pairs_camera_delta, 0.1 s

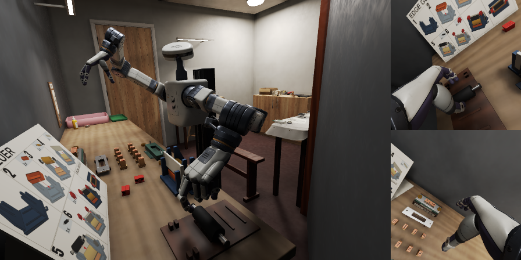R -450 -225 886, 6 96 26, -86 18 -47, 96, tips 15 -12 123, 21 106 124, 4 106 125, -13 107 122, -28 104 102. L 16 174 473, 6 96 26, 87 -18 46, 57, tips 15 -10 125, 24 -82 125, 6 -83 125, -10 -40 66, -22 -39 59. Base. Camera 370, -6 -96 -26

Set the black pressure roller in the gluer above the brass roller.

R: position x=+0 y=+0 z=+0 | L: position x=+4 y=+6 z=-7 rotation rx=+0.0 ry=-0.4 rz=-0.1 thumb thumb_x=+0 thumb_y=+0 thumb_z=+0 index index_x=+0 index_y=+0 index_z=+0 middle middle_x=+0 middle_y=+0 middle_z=+0 ring ring_x=+0 ring_y=+0 ring_z=+0 little little_x=+0 little_y=+0 little_z=+0 | base forward=+0 left=+0 turn_left=+0.0
